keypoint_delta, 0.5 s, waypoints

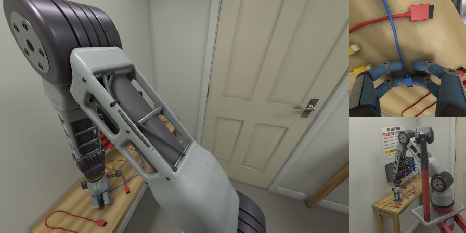R -317 595 293, -7 100 -3, 45 1 -89, 19, tips 18 -17 130, 18 17 130, -18 17 131, -18 -17 131. Base. Camera 1414, 0 51 86, 100 0 0

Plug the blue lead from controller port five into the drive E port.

R500501501507500483493499511t500507500i500491500m500498499r500501500 B500500500
